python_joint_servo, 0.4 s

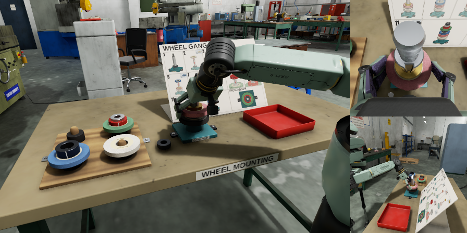R joints 74 97 -75 126 -111 80 -115, 748 -95 77, 63 -11 -77, -18 -98 0, 99. Torso joints 545. Base. Camera 188 247 359, 81 -40 -42, -45 -89 -3
arm.servo_j([1.296, 1.699, -1.307, 2.196, -1.932, 1.393, -2.011])
arm.gripper.move(0.099)
torso.move(0.545)
base.move(0.000, 0.000, 0.000)

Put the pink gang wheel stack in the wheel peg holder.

arm.servo_j([1.293, 1.734, -1.250, 2.168, -1.868, 1.413, -2.034])
arm.gripper.move(0.090)
